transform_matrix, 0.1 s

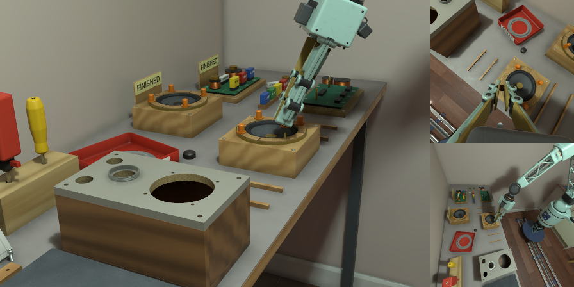R 940 46 974, 33 20 -92, 49 -87 -1, 12. Camera 614 1003 1316, 42 -83 -38, -90 -45 -2
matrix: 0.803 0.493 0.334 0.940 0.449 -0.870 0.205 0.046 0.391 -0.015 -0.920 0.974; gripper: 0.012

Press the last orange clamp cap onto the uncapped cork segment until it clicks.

matrix: 0.807 0.494 0.323 0.939 0.453 -0.869 0.200 0.045 0.380 -0.015 -0.925 0.968; gripper: 0.009
